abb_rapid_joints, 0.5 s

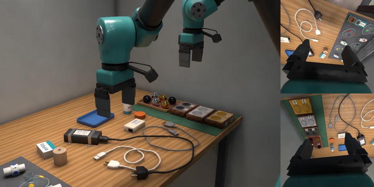R joints -18 19 114 -23 55 33, 527 -199 282, 0 0 -100, 0 100 0, 94. L joints -13 22 115 -26 51 31, 540 225 243, 0 0 -100, 0 100 0, 94. Camera 63 812 545, 53 -78 -34, -83 -56 0
T_ROB_R: MoveAbsJ [-17.6,19.4,114.0,-23.4,55.2,32.5], vmax, fine, tool0;
T_ROB_R: g_MoveTo 94.0;
T_ROB_L: MoveAbsJ [-13.0,22.1,115.0,-25.6,50.6,30.7], vmax, fine, tool0;
T_ROB_L: g_MoveTo 94.0;

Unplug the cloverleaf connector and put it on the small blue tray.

T_ROB_R: MoveAbsJ [-19.2,23.2,112.7,-24.4,51.6,32.6], vmax, fine, tool0;
T_ROB_R: g_MoveTo 50.3;
